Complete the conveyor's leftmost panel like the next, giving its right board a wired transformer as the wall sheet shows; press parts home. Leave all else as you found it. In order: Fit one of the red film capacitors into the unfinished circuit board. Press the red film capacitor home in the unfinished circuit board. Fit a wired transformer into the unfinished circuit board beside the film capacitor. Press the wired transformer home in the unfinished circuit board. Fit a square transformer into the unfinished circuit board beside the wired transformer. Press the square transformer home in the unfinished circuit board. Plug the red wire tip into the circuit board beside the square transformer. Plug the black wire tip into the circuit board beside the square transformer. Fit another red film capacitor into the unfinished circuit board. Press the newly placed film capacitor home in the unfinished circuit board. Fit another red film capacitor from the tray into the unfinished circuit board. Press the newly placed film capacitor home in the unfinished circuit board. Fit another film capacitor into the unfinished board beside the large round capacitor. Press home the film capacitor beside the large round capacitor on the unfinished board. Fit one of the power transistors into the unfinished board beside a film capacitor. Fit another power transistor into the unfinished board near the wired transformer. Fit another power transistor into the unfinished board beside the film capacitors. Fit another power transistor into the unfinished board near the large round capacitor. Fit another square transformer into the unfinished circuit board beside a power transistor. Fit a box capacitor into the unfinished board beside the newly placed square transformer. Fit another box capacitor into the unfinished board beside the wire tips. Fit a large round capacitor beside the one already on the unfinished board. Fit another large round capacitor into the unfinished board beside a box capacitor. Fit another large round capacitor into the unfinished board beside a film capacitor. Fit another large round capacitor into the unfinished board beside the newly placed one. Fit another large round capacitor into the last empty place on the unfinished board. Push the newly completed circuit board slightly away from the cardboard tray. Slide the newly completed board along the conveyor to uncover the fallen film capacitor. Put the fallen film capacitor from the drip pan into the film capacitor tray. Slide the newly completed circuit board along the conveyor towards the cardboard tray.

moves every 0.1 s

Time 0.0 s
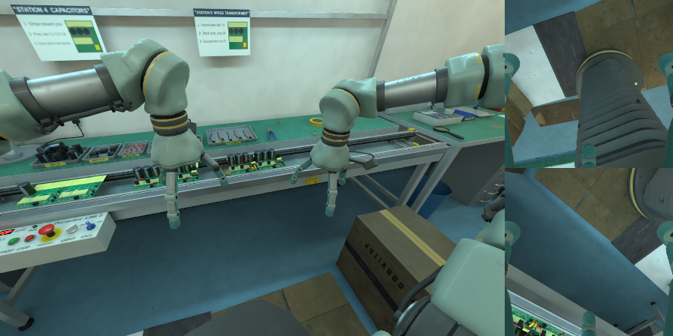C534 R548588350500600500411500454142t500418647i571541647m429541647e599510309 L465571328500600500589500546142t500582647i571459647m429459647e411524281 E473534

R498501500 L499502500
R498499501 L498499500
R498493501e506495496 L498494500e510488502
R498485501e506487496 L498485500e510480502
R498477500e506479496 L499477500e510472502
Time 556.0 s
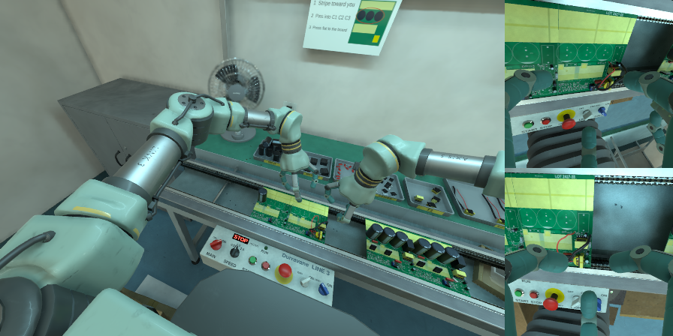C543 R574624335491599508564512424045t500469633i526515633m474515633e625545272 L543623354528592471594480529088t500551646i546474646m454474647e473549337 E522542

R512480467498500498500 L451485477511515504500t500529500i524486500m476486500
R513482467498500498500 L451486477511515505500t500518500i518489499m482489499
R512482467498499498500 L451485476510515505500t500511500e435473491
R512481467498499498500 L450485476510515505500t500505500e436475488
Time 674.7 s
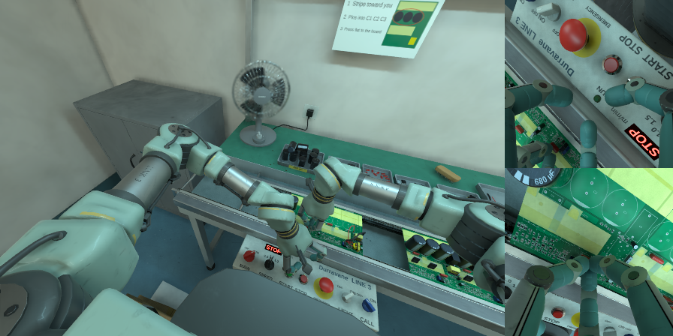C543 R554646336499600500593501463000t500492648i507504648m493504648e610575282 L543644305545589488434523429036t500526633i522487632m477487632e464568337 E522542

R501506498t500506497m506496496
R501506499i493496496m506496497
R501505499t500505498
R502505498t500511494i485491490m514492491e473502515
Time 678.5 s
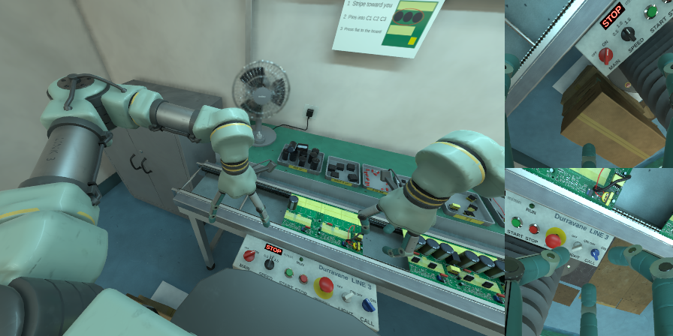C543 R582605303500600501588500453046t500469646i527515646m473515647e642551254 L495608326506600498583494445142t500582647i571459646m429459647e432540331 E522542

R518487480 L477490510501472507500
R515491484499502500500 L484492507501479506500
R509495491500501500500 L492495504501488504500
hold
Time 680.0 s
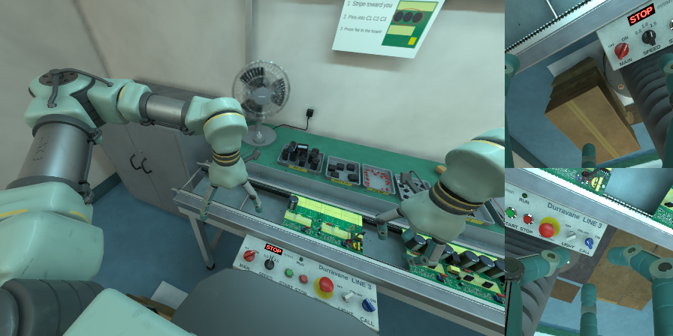C543 R586601298500600500587500451045t500469646i526515646m473515647e645548246 L489605329500600500595500467142t500582647i571459646m429459647e428537329 E522542

B501497494
B502491482
R504502500 B503484469
B503477457
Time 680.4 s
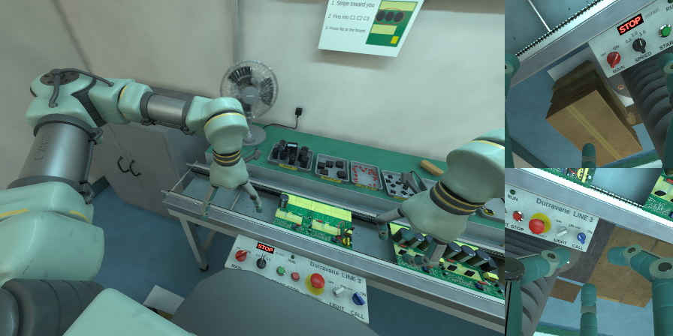C543 R587600298500600500587500451045t500469646i526515646m473515647e648548245 L490605329500600500595500468142t500582647i571459646m429459647e430537329 E522542

B504471446
B505467437
B506463430
B505461425
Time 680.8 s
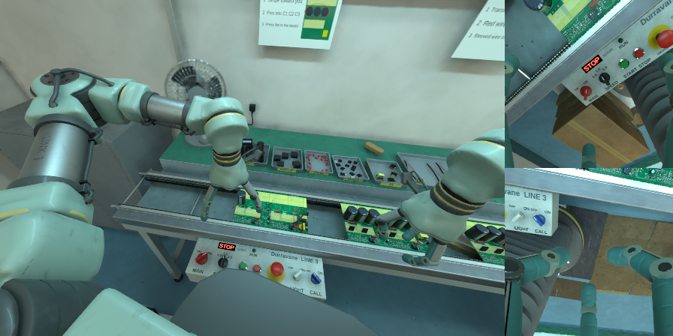C543 R587601298500600500587500451045t500469646i526515646m473515647e643548249 L489605328500600500595500467142t500582647i571459646m429459647e423537327 E522542

L501501499 B505459422
B505459421
B506459423
B505462427
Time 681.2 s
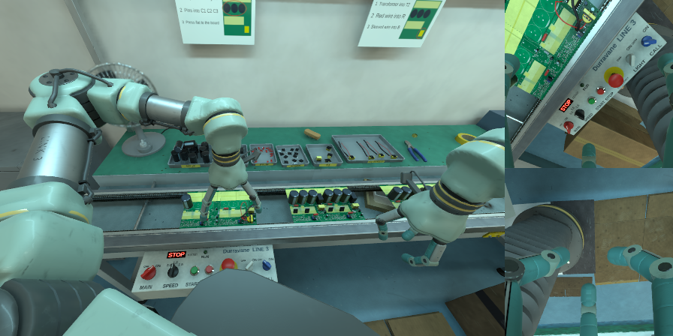C543 R586601298500600500587500451045t500469646i526515646m473515647e642548250 L488605328500600500595500467142t500582647i571459646m429459647e422537327 E522542

B505465433
B504469440
B504473448
B505475456
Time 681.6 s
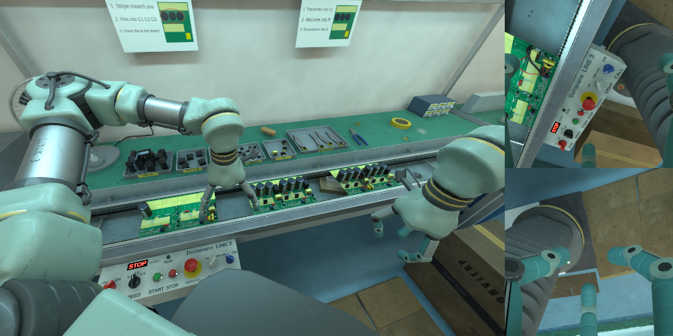C541 R584601303499600502587501451045t500469646i526515646m473515647e639549261 L486604334500600502594501467142t500582647i571459646m429459647e419539337 E522542

B504484472
B503494488
B505502492
B513506483
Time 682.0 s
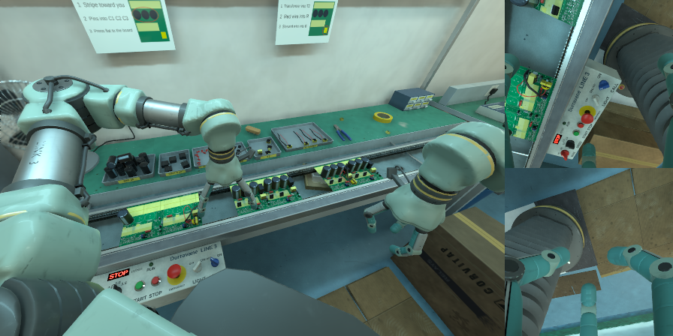C542 R581603305500600499587500451045t500469646i526515646m473515647e637549259 L484607335499600500595500468142t500582647i571459646m429459647e418541332 E522542

L498498495 B524508466
B535509450
B544509438
B550509432
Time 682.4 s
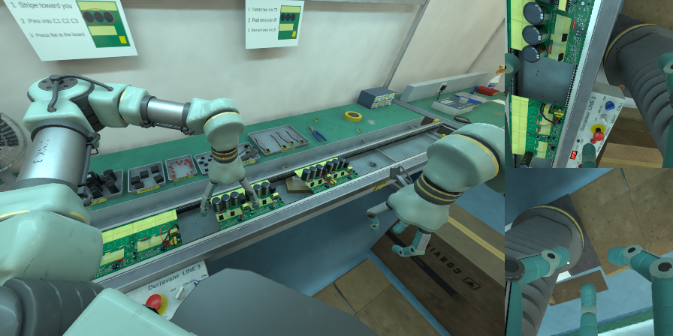C541 R585602306500600500587500451045t500469646i526515646m473515647e640550261 L487607337500600501595500467142t500582647i571459646m429459647e421541333 E522542

B553509431
B550508433
B543507440
B534506452
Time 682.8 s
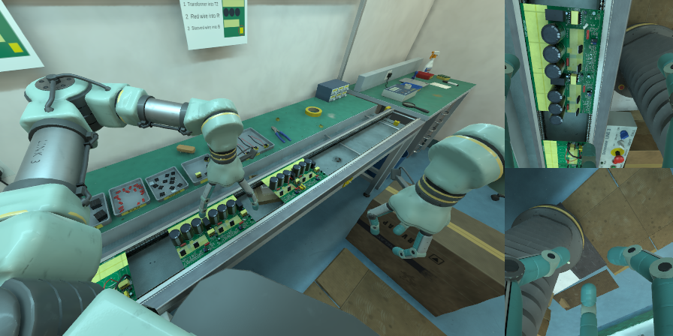C542 R583602303500600500587500451045t500469646i526515646m473515647e640549255 L486607333500600500595500468142t500582647i571459646m429459647e420540328 E522542

B522503468
B509500484
hold
hold
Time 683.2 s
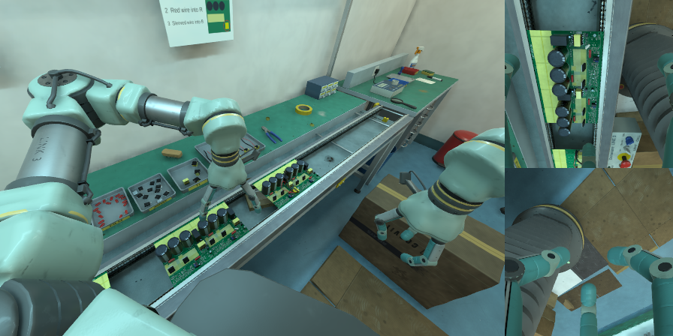C543 R586601298500600500587500451045t500469646i526515646m473515647e645548246 L488606328500600500595500467142t500582647i571459646m429459647e427537329 E522542

hold
hold
hold
hold
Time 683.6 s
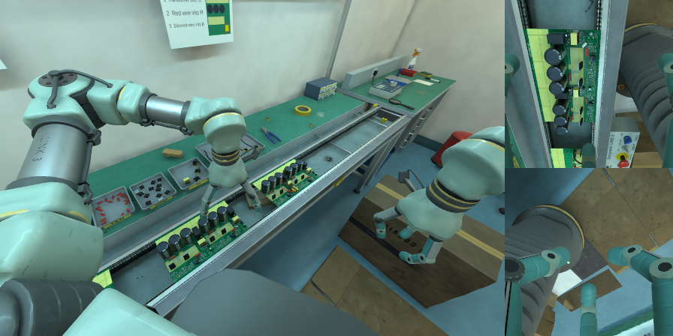C543 R586601300500600500587500451045t500469646i526515646m473515647e645548248 L488606330500600500595500468142t500582647i571459646m429459647e427538330 E522542

hold
hold
R501500496 L480504500500488500500
L457508506500475500500
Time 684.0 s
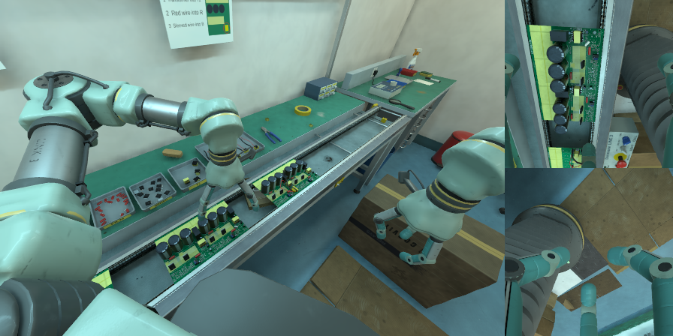C543 R585601299500600500587500451045t500469646i526515646m473515647e644548248 L484606331500600500597500475142t500582647i571459646m429459647e425538330 E522542

L441511509500466500500
R500501500 L439511510500465500500
L440510510500466501500
R503502500 L442510511501466501500
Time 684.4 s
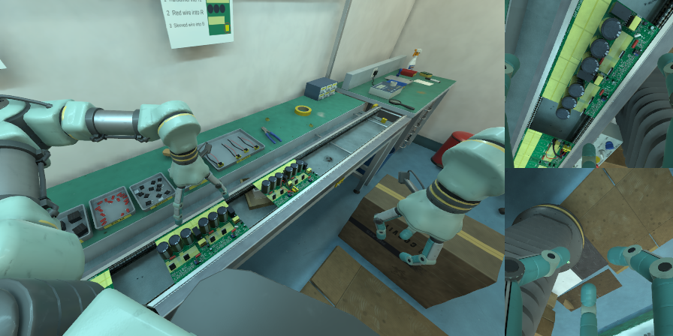C543 R586601299500600500587500451045t500469646i526515646m473515647e645548248 L461610335500600500598500520142t500582647i571459646m429459647e404545317 E522542

R503502500500500500500 L442510510501466501500
L442511511500465501500
R502501500 L441511511500465501500
L441511511500466501500
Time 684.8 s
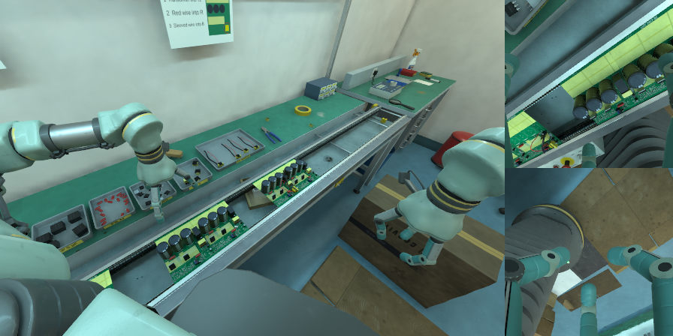C543 R586601299500600500587500451045t500469646i526515646m473515647e645548248 L441614338500600500583500556142t500582647i571459646m429459647e388551301 E522542

L442511511501466501500
L442510511500466501500
L442510511500466500500
L443510511500466500500
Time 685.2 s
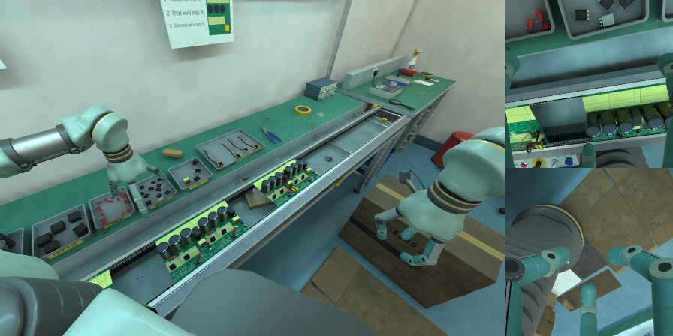C543 R586601299500600500587500451045t500469646i526515646m473515647e645548248 L415618343500600500546500589142t500582647i571459646m429459647e380556287 E522542

L443511511501466501500
L443510511501466501500e493509481
L443510511500466501500e497507488
L443510510500466500500e498505494
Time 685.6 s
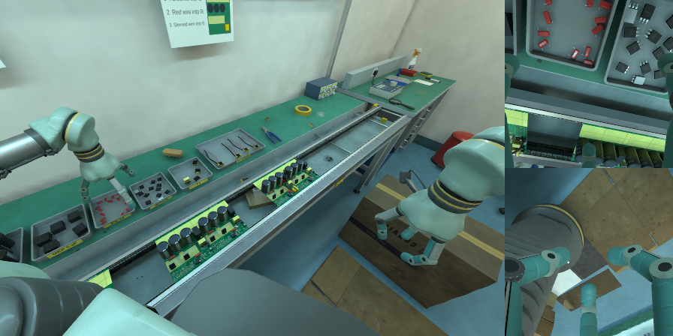C543 R586600299500600500587500451045t500469646i526515646m473515647e645548248 L393621347499600500504500600142t500582647i571459646m429459647e377558279 E522542

L444510510500466500500e502503502
L446510509500467500500e503500509
L455508507499472500500
L468506504499479500500
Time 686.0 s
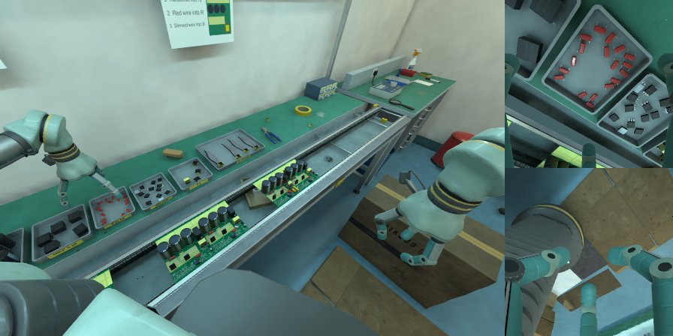C543 R586601299500600500587500451045t500469646i526515646m473515647e646548248 L373625351500600500464500593142t500582647i571459646m429459647e376560278 E522542

L485503502
L497501499500496500500
L505500498
hold
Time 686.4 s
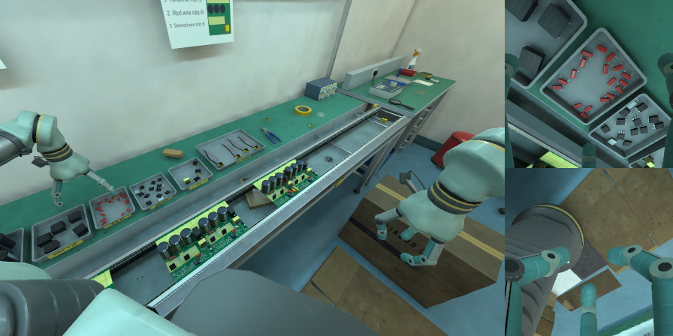C543 R586601299500600500587500451045t500469646i526515646m473515647e645548248 L368626352499600501456499590142t500582647i571459646m429459647e376560278 E522542

hold
L525512492490504496500
L540523487482506492500
L547529485478507490500
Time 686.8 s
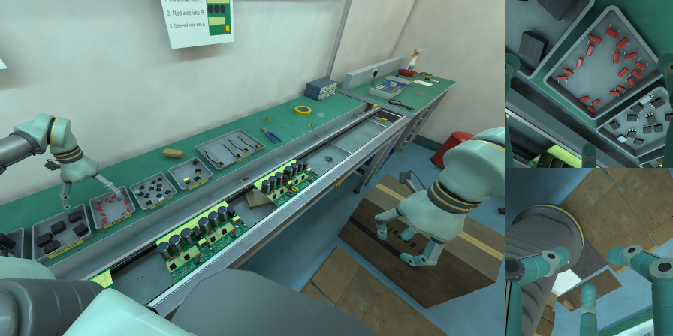C543 R586601299500600500587500451045t500469646i526515646m473515647e646548248 L375631350504599488460513591142t500582647i571459646m429459647e378558283 E522542

L542528486480506491500
L530525489487504494500
L518521491
L510516492
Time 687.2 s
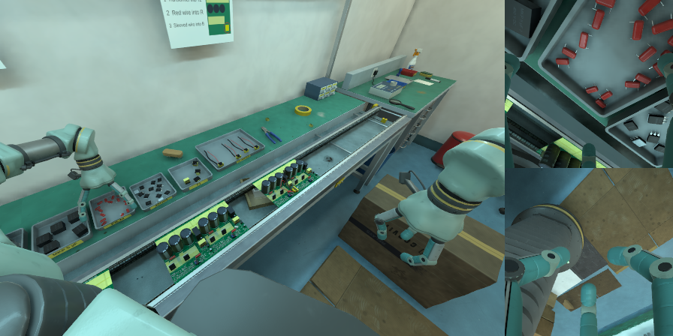C543 R586601299500600500587500451045t500469646i526515646m473515647e645548248 L383640347509596474464527589142t500582647i571459646m429459647e383557293 E522542

L507512493
L507508494498501499500
L508506494
L509505492
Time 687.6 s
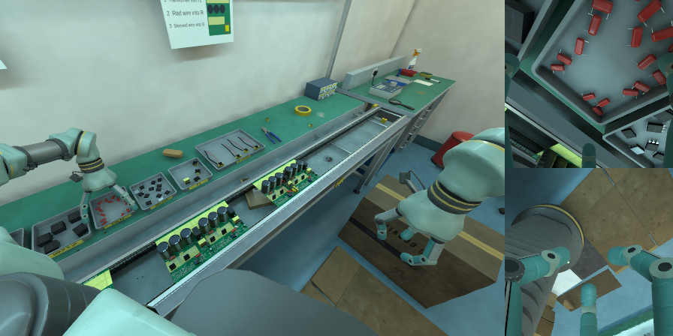C543 R586601299500600500587500451045t500469646i526515646m473515647e645548248 L382642348509597476462526589142t500582647i571459646m429459647e383557294 E522542

hold
L512504489
L513504488t500499500
L513504486
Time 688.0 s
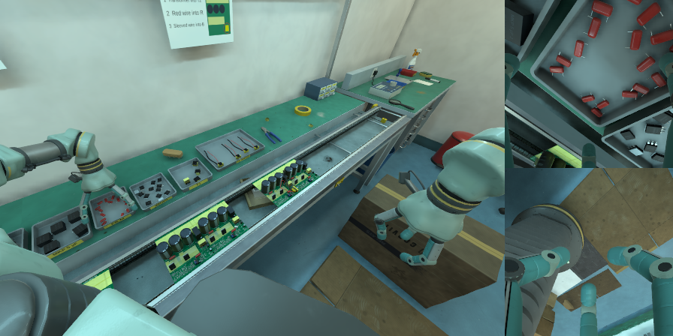C543 R586601299500600500587500451045t500469646i526515646m473515647e645548248 L381642348509597477462525589142t500583646i571459646m429459647e383557293 E522542

L513503485
L513503484t500497501
L514502483
L514502482t500495502
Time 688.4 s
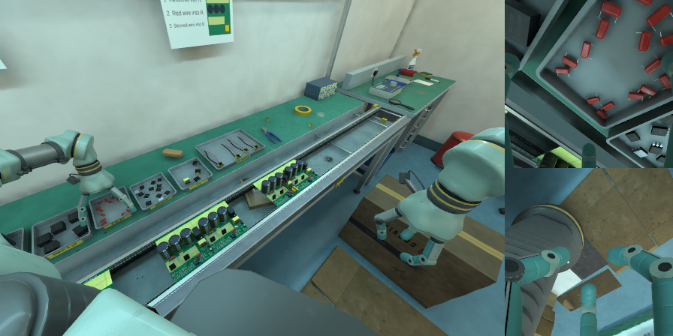C543 R586601299500600500587500451045t500469646i526515646m473515647e645548248 L381642346509597477462525589142t500584645i571459646m429459647e382558291 E522542

L514503481
L513503482t500495502
L513503482t500495502
L513503482t500495502
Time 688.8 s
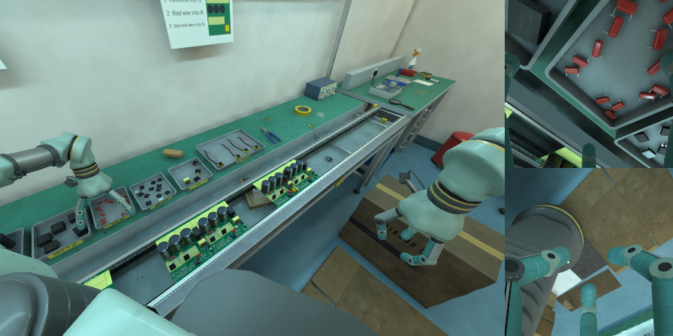C543 R586601299500600500587500451045t500469646i526515646m473515647e645548248 L381642343509597477462525589142t500583646i571459646m429459647e380558288 E522542

L513503482t500495502
L513503481t500495502
L513503481t500495502
L512501484t500498501
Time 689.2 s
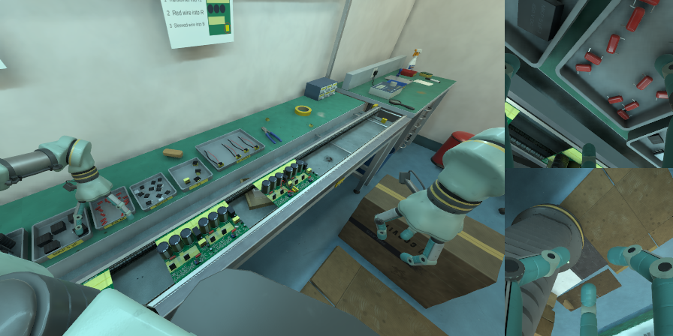C543 R586601299500600500587500451045t500469646i526515646m473515647e645548248 L383643338509596475463527589142t500580647i571459646m429459647e379559285 E522542

L510500486t500501500
L509500489
L507500492498501499500t500501499
hold
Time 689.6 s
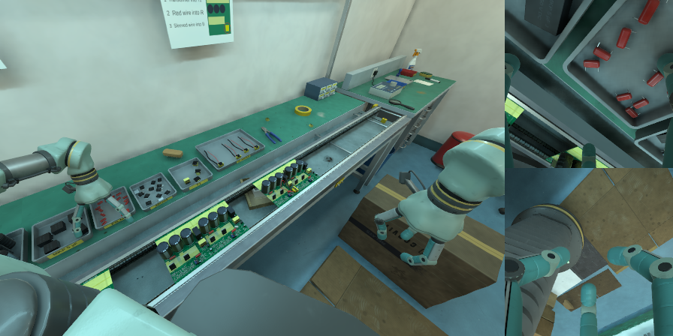C543 R586601299500600500587500451045t500469646i526515646m473515647e645548248 L384643336510596474464527589142t500582647i571459646m429459647e378559283 E522542

L506500495
hold
hold
Lt500501500
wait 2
L504500497
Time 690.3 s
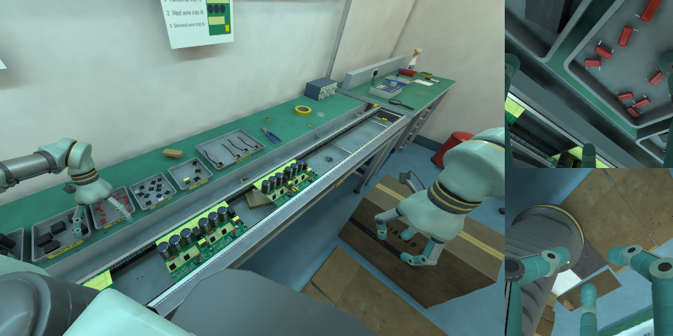C543 R586601299500600500587500451045t500469646i526515646m473515647e645548248 L384643336510596474464528589142t500582646i571459646m429459647e378559283 E522542

L503500497
hold
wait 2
L504498496
L504496496t500499501
